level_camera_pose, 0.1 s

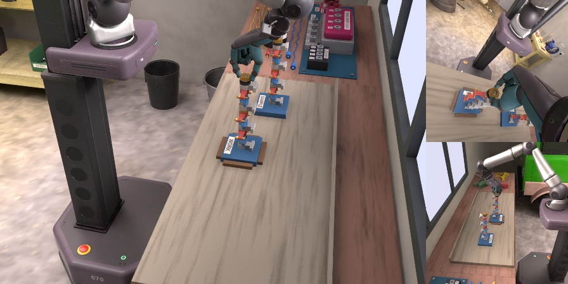R 83 587 1094, 0 100 0, -86 0 51, 11, tips 15 28 124, 16 65 125, 7 43 71, -10 40 62, -21 40 56. Base. Camera 864, 0 59 81, 100 0 0
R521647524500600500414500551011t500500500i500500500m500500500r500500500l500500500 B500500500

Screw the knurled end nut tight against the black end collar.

R521647524500600500429500570000t500507498i500493498m500500497r500500498l500500498
